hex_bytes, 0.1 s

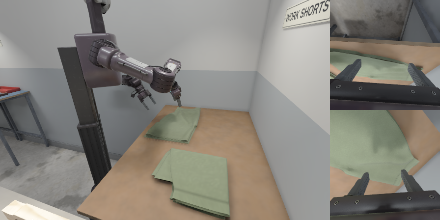R 71 390 1009, 23 93 28, -34 -19 92, 75. L -122 443 1099, 54 82 -20, 35 0 94, 110. Base. Camera 538, -2 40 91, 100 4 0

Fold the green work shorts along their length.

8028087FF8078037FE5238048057FC80080080000088D8A58B2
